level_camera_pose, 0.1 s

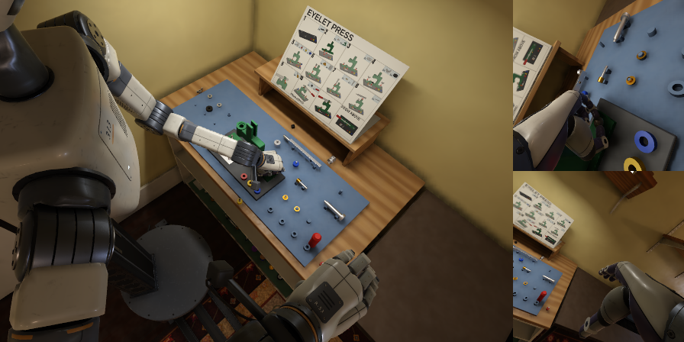R 135 477 84, 27 94 21, 75 -35 56, 96, tips 15 -12 123, 21 106 124, 4 106 125, -13 107 122, -28 104 102. L 94 926 549, -5 98 20, -98 -1 -20, 7, tips 18 -31 106, 18 -62 108, 6 -44 64, -10 -42 58, -22 -41 52. Base. Camera 961, 4 86 52, 100 -5 0
R534619271527594521575465556096t500500500i500500500m500500500r500500500l500500500 L523732387495598520402499480007t500500500i500500500m500500500r500500500l500500500 B500500500

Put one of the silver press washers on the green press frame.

L523732387495598520402500480000t500498498i500504498l501501501
